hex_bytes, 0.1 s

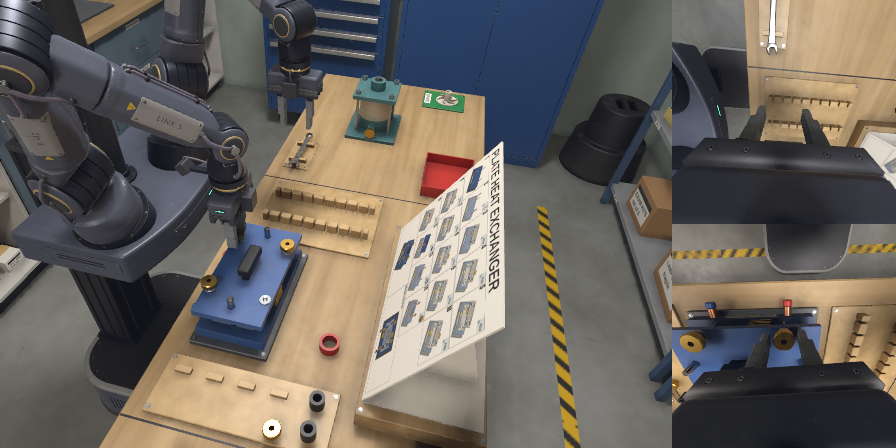R -173 651 676, 0 100 1, 18 -1 98, 39. L -69 553 954, 0 100 0, 97 0 -24, 50. Base. Camera 756, 3 67 74, 100 -4 0

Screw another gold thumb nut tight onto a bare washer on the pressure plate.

80480580A8008055A9FFC8008008008008008008BF800800800
